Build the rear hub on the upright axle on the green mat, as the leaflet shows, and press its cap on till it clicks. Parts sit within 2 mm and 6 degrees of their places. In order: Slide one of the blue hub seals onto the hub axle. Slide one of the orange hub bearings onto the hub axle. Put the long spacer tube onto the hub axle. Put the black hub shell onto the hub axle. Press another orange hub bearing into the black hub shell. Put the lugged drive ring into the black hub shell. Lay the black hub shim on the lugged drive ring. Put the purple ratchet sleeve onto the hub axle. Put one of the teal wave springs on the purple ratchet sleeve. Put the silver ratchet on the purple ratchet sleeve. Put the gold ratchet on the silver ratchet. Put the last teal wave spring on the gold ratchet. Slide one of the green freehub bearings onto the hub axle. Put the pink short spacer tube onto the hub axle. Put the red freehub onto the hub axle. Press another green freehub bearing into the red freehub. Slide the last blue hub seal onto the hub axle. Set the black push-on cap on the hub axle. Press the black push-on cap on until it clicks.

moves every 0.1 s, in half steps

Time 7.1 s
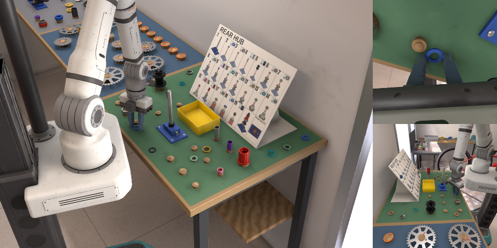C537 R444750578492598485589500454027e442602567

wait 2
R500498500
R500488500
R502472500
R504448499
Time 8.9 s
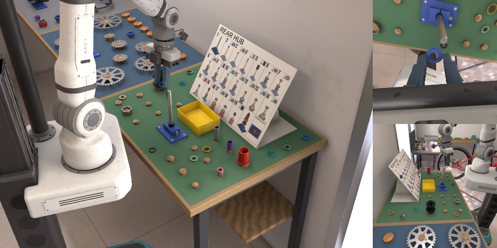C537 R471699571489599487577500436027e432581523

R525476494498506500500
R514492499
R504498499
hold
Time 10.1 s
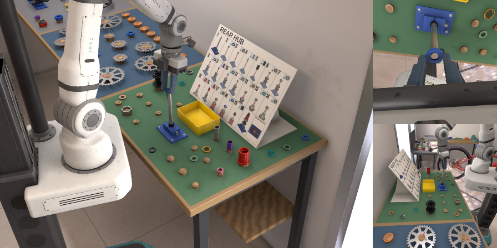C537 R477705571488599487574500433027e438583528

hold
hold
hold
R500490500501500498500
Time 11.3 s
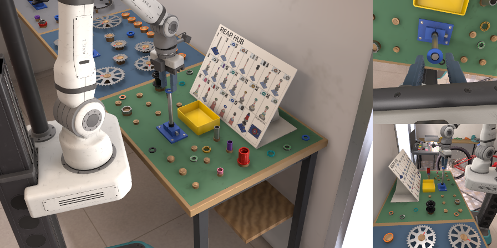C537 R477703572500600500574500433035e432581521

R500500500500500500483
hold
hold
hold
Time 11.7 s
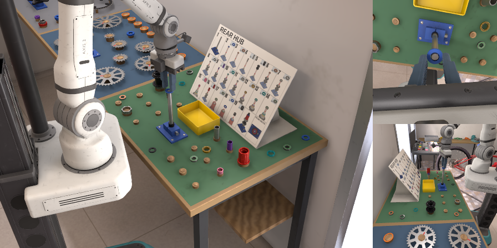C537 R477703572500600500574500433020e432581521

hold
hold
R500502500
R500510500
R500522500
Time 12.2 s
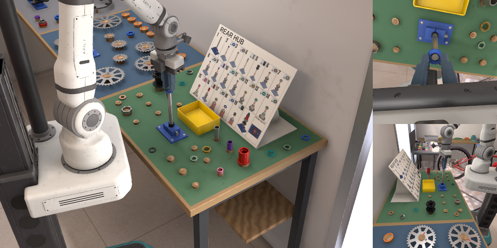C537 R477704572500600500574500433018e432581522

R498534499
R497540497
R494544493497500503500
R491544490492500508500
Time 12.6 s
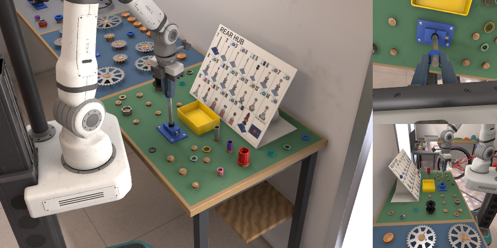C537 R477711571500600500574500433018e436582526

R492540492485500514500
R495534495476500520500
R498532499473500525500
R498532499472500528500
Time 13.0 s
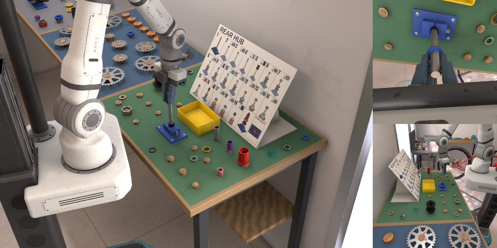C537 R476717571487598486574500433018e445586535

R500532498470500528500
R500534498469500526500
R500534498471500526500
R497536497473500523500
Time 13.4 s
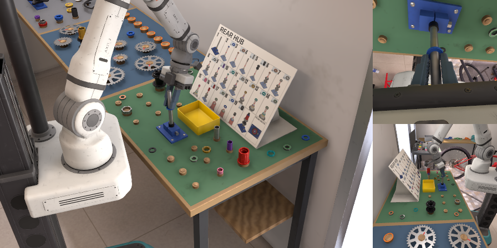C537 R476722571472591469574500433018e457596548

R497544497482500517500
R497554497490500509500
R497558497495500505500
R497558497
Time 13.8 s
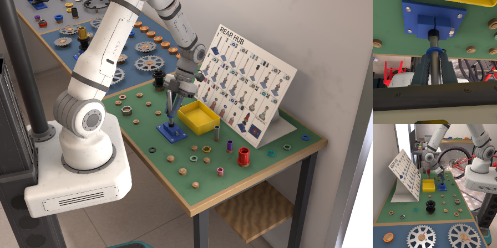C537 R476730571463583459574500433018e464605557

R498548499
R497536497
R497528497
R498524499
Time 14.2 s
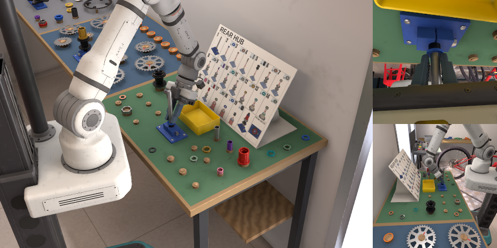C537 R476737571462583458574500433018e467609560

R498526499
hold
hold
hold
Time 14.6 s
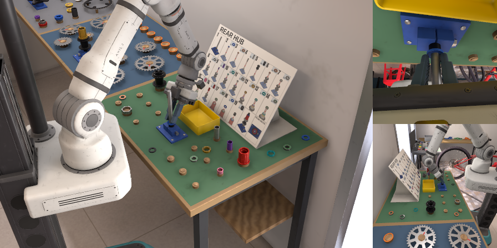C537 R476738571462582458574500433018e468609560

R497512497
R500496498501500498524
R508472508
R518446524
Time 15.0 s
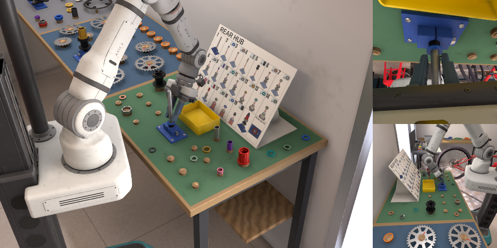C537 R477734572463583458574500433026e466608559

R518430547503500497500
R506434565507500494500
R475460572512500491500
R445490576515500486500
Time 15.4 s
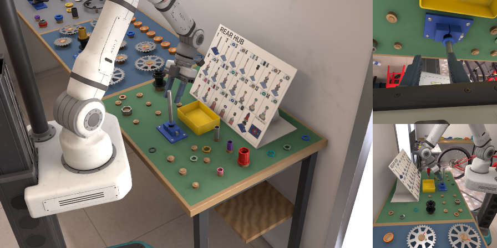C537 R477723584466586463574500433042e459602557

R422516575517500485500
R414526575518500483500
R413532573518502483500
R413532573521502484500
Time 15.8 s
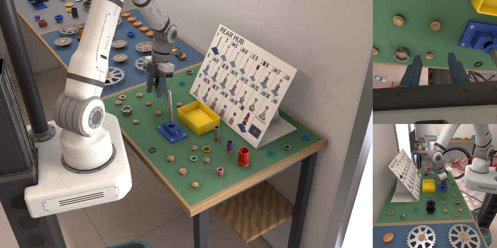C537 R458729601478594475574499433042e448600562

R413532573521500484500
R415532573520500483500
R413534573518500483500
R415536573519500485500
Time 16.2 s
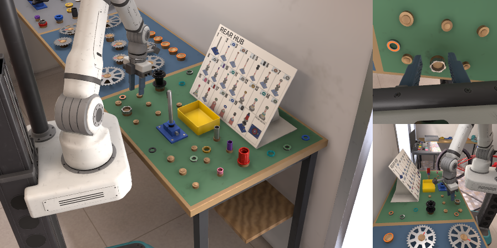C537 R440735616490599488574499433042e436601568

R421538569519500485500
R427536564519502485500
R446532547514500490500
R468526529509500494500
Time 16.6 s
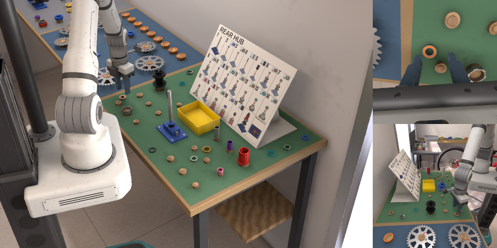C537 R427742627499600498574500433042e425606575

R488516511505500497500
hold
hold
hold
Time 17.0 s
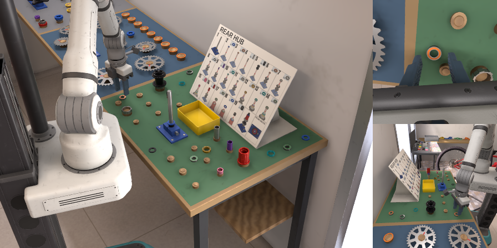C537 R426744628500600500574500433042e423607577

hold
hold
R500508500
R500516502
R499524502
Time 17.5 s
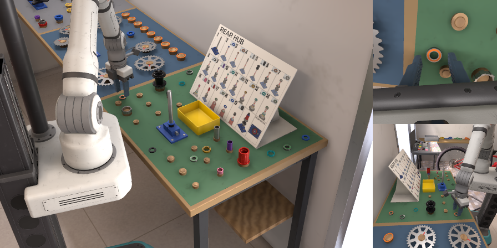C537 R426746629500600500574500433042e424608578

R498528500
R498526500
R500520500
R500510500
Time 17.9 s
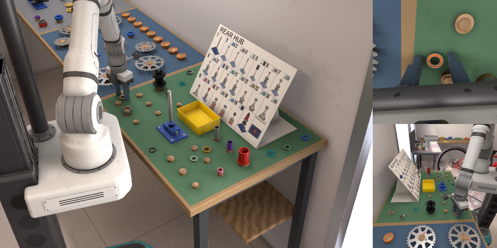C537 R426751629500600500574500433042e424611581

hold
hold
R500500500500500500478
hold
hold
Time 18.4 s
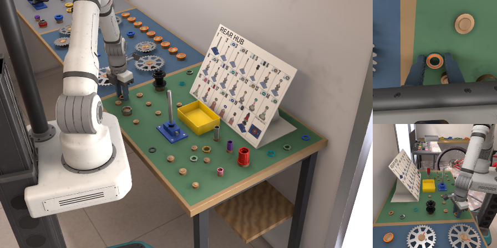C537 R426751629500600500574500433028e424612581

hold
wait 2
R500498500500500500493
R500486500500500500504
R503472497
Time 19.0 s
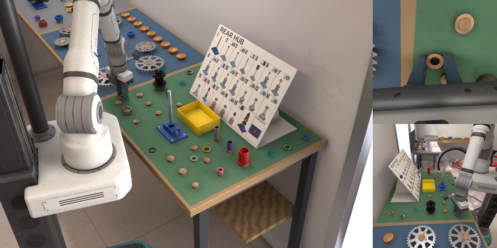C537 R426751629500600500574500433026e424611581

R516454482
R532442463
R547438447
R556440436
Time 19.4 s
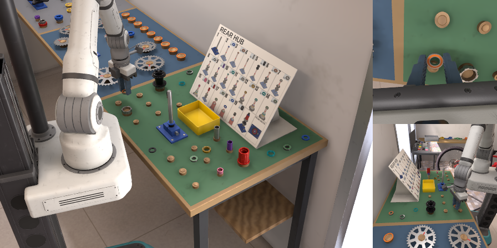C537 R432739622500600501574500433027e427602571

R562440433
R562440433
R562440433
R561440431
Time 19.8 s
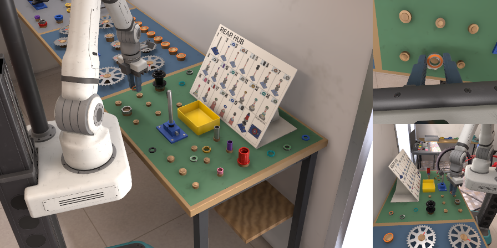C537 R444727608500600501574501433027e432592555

R562440433
R562440433
R562440433
R561440431
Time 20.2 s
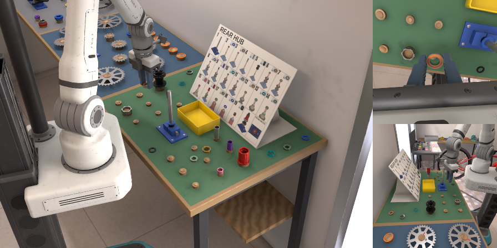C537 R457714594500600501574501433027e433585538

R563442431
R563448431
R565464430
R562480433
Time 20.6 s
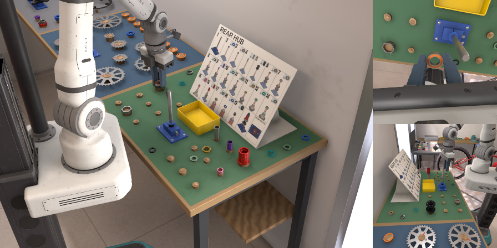C537 R470704580500600501574501433027e431581524

R549494450
R531502467
R515504486
hold
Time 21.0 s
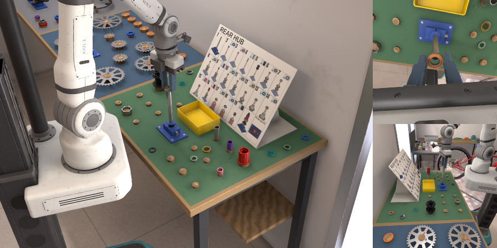C537 R477703572500600501574500433027e432581521

hold
hold
R500506502
R500514502
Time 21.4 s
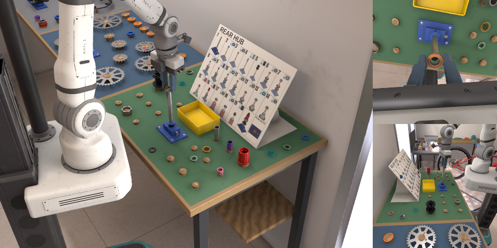C537 R478704572500600500574500433027e432581522

R500518502
R500518500500500500510
R500510500500500500508
hold
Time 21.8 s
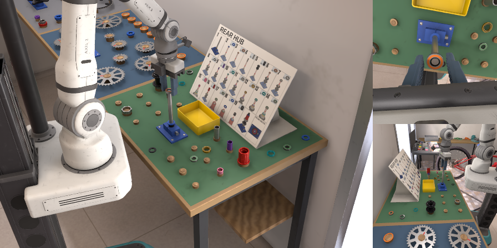C537 R478707572500600500574500433037e434581524

hold
R500498500
R500488500
R500480498
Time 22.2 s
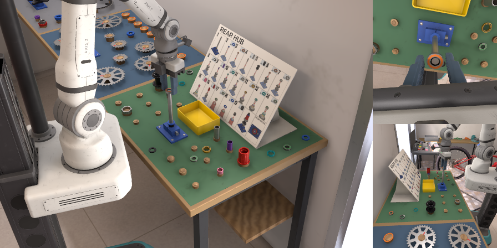C537 R478706572500600500574500433035e434581523

R500482498
hold
hold
R500500500500500500483
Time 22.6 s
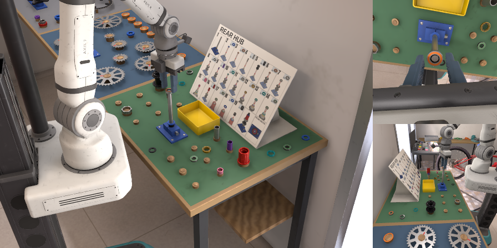C537 R478704572500600500574500433035e432581522

hold
hold
hold
R500502500
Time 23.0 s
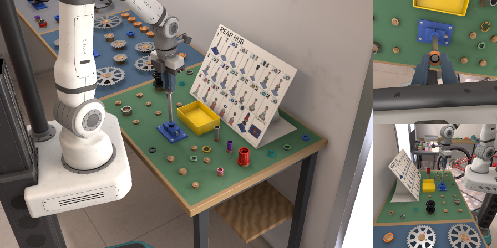C537 R478704572500600500574500433018e432581522

R500512500
R500524500
R497536497
R492546494499500502500
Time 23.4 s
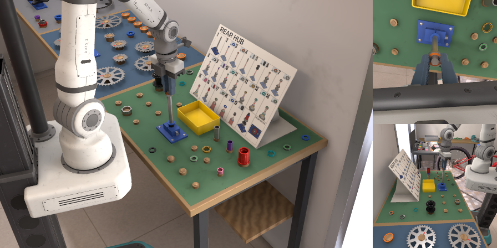C537 R477708572501600501574500433018e434581524

R491548490492500508500
R491544490485500514500
R494542493478500520500
R497540495473500525500
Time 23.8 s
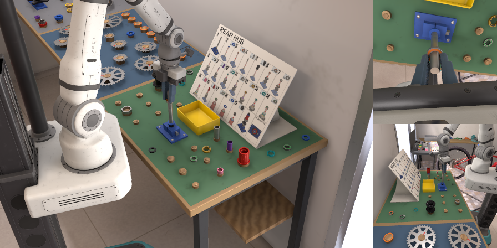C537 R476715571490599490574500433018e441584531

R497538497470500528500
R497538497468500529500
R497540497468500529500
R497542497468500527500
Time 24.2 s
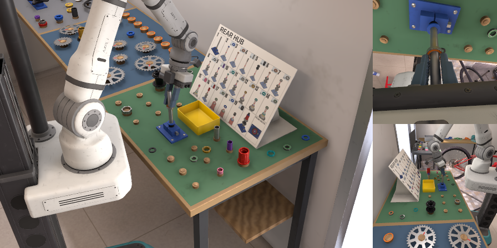C537 R477721571472591469574500433018e453593545

R497546497473500523500
R497552497480500517500
R497560497488500511500
R497564495
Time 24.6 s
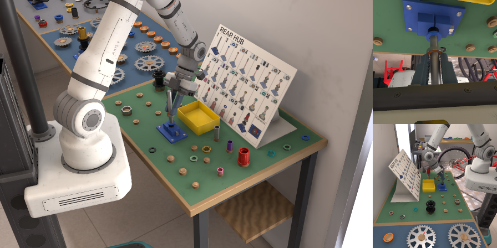C537 R477728571463583459574500433018e463603555

R497556495
R497544497
R497534497
R497530497
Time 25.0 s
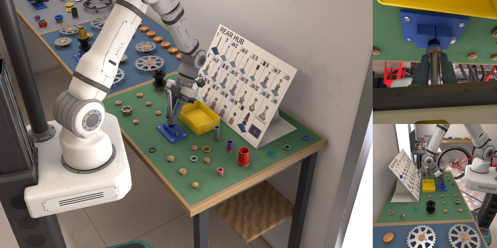C537 R477736571462583458574500433018e467608559

hold
R497524497
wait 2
R497512497
R500498498502500500516
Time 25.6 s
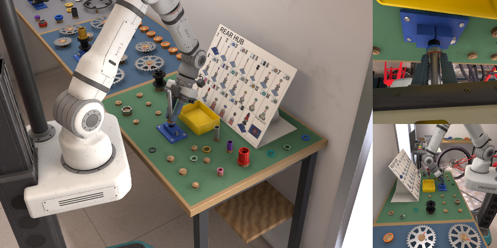C537 R477736571462583458574500433018e467608559

R508478506
R519454518
R538434528503500495500
R554430526508500492500
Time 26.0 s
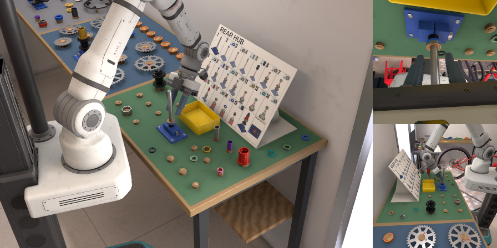C537 R480728574463584459574500433034e464604556

R569448505515500486500
R579476484520500481500
R579502468525500477500
R577518460527500475500
